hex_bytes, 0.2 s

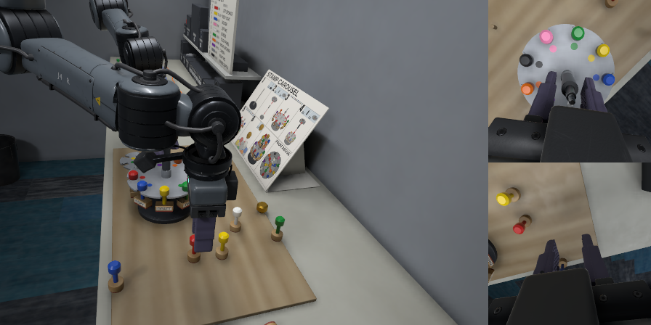R -27 366 414, 0 100 0, 21 0 -98, 34. L -144 354 692, 27 94 -21, -62 0 -79, 36. Base. Camera 537, 5 48 88, 99 -11 0

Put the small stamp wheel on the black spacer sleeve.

800800800800800800A4983380177A8008008009CA800800800
